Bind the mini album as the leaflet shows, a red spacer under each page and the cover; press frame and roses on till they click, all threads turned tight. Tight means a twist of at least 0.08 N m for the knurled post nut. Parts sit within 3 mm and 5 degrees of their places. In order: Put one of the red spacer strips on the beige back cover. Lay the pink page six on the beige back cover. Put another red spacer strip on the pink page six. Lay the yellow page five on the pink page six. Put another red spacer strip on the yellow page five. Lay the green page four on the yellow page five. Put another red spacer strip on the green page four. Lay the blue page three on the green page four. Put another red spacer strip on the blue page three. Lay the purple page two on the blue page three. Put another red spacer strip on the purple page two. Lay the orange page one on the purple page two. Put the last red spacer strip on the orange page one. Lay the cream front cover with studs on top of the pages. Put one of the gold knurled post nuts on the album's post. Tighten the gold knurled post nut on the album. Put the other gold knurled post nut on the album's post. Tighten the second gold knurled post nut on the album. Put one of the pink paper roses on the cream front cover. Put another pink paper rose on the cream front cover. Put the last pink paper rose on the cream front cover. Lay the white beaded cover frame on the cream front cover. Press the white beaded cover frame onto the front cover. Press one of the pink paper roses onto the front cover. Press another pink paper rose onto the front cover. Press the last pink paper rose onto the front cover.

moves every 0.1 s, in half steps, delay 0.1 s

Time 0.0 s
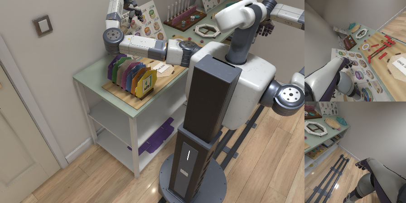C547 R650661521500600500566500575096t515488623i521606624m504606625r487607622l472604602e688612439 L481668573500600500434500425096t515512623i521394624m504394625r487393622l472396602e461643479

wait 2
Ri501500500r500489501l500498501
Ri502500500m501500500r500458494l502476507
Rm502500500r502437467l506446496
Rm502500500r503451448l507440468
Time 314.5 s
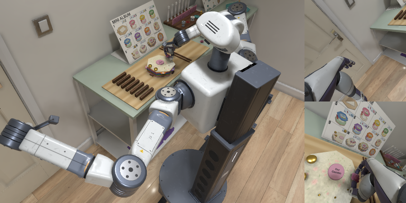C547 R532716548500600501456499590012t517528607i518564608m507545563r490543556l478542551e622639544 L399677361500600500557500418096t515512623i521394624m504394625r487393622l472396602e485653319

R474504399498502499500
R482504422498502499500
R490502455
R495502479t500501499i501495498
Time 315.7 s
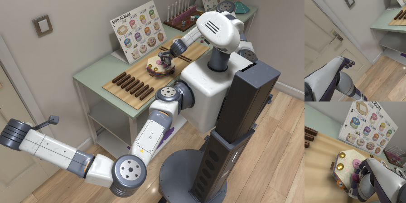C547 R527717528500600500457500590012t517527606i518564608m507544567r490542559l478540554e605638544 L399677361500600500557500418096t515512623i521394624m504394625r487393622l472396602e485653319

R498510500
R498508500
hold
R500504500
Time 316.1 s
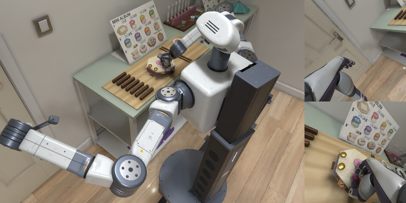C547 R526719528500600500457500590012t517527606i518564608m507544567r490542559l478540554e604639544 L399677361500600500557500418096t515512623i521394624m504394625r487393622l472396602e485653319

hold
R501504498
R502504500
hold
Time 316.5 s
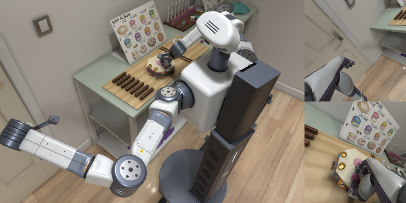C547 R526720528500600500457500590012t517527606i518564608m507544567r490542559l478540554e604640544 L399677361500600500557500418096t515512623i521394624m504394625r487393622l472396602e485653319

R500502502
hold
R498502500
hold
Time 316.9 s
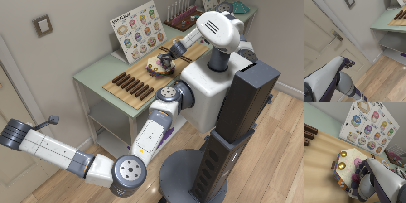C547 R527720528500600500457500590012t517527606i518564608m507544567r490542559l478540554e604640544 L399677361500600500557500418096t515512623i521394624m504394625r487393622l472396602e485653319

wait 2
Rt500501500i500498500
Rt500501500i500499500
Rt500498500i500502500
Rt500495501i500504500
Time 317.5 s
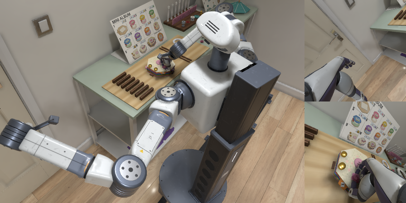C547 R526720528500600500457500590012t517527607i517564608m507544567r490542559l478540554e604640544 L399677361500600500557500418096t515512623i521394624m504394625r487393622l472396602e485653319

Rt499491501i499509500m500500502r500499502l500500501
Rt499494499i499508499m500500504r500500502l501499502
Rt499499499i499505499m500500505r500500502l501498503
Ri500501500m500500504r500500502l501499503
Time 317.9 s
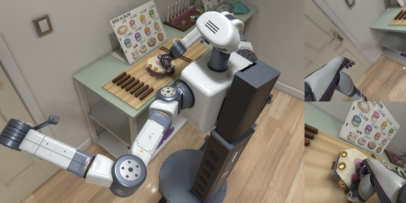C547 R526720528500600500457500590025t516519607i517573608m507543570r490542561l479540555e604640544 L399677361500600500557500418096t515512623i521394624m504394625r487393622l472396602e485653319

R500494500l500500502
R500486500m500500502r500500502l500500502
R505474505t500498500i499502500e516478496
R513462513r499500502
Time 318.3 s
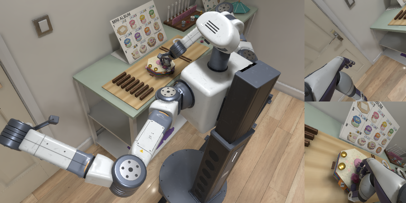C547 R526719528500600500457500590023t516520607i517574608m507543574r490541563l479539558e605639544 L399677361500600500557500418096t515512623i521394624m504394625r487393622l472396602e485653319

R526458533500502502500i500501500l500500501
R546462557500504500500r500499501
R563470578500504500500r500499501e601494493
R572474590500504500500e610498487
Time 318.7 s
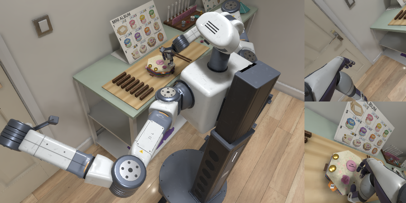C547 R531712534500600500459500591026t516518607i516575608m507543574r490541565l479539559e614636543 L399677361500600500557500418096t515512623i521394624m504394625r487393622l472396602e485653319

R575480593500504500500e611508482
R576484595500506500500r500500501e604518480
R576492597500506500500e593522476
R578504595500506500500e582522475
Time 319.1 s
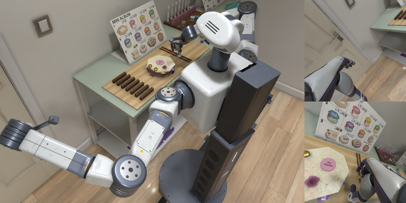C547 R545708552500600500461500592026t516518607i516575608m507543574r490540566l478539560e636637540 L399677361500600500557500418096t515512623i521394624m504394625r487393622l472396602e485653319

R578514597
R576518595502506500500
R576520595502506500500e555544481
R578522595500506500500
